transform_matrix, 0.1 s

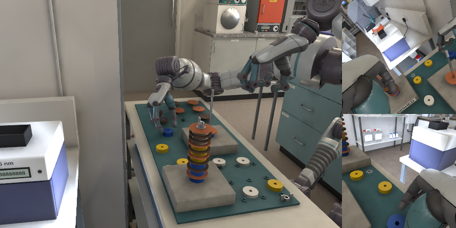R 734 -405 44, -5 42 -91, 99 13 0, 33, tips 21 21 153, 22 94 155, 8 54 93. L 675 -60 262, 0 0 -100, -85 53 0, 28, tips 25 -25 133, 25 -92 135, 8 -55 93. Camera 1363 349 506, -60 -70 -39, -77 64 3
right matrix: -0.116 0.992 -0.054 0.734 0.898 0.127 0.421 -0.405 0.425 0.000 -0.905 0.044; gripper: 0.033; thumb: 0.021 0.021 0.153; index: 0.022 0.094 0.155; middle: 0.008 0.054 0.093
left matrix: -0.533 -0.846 -0.003 0.675 -0.846 0.533 0.003 -0.060 -0.001 0.005 -1.000 0.262; gripper: 0.028; thumb: 0.025 -0.025 0.133; index: 0.025 -0.092 0.135; middle: 0.008 -0.055 0.093

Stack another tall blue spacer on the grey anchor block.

right matrix: -0.115 0.992 -0.051 0.735 0.899 0.126 0.420 -0.405 0.423 0.003 -0.906 0.031; index: 0.021 0.094 0.155; middle: 0.009 0.054 0.093
left matrix: -0.533 -0.846 -0.003 0.675 -0.846 0.533 0.003 -0.060 -0.001 0.004 -1.000 0.262; thumb: 0.025 -0.024 0.133; middle: 0.008 -0.055 0.092
